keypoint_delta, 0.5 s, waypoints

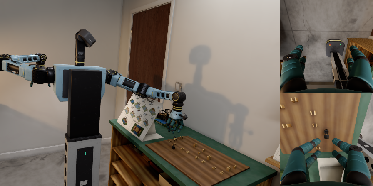R 260 436 1163, -1 100 1, -86 -1 -51, 29, tips 18 -22 131, 19 23 131, -19 23 131, -19 -23 131. L -786 287 1540, 0 100 0, 86 0 51, 112, tips 19 66 131, 19 -66 131, -19 -66 131, -19 66 131. Base. Camera 567, 2 18 98, 100 -9 0

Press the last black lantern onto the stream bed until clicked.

R500508500496500497504501502t500500500i500501500m500501500r500500500 L500500501500500499500500499 B500500500
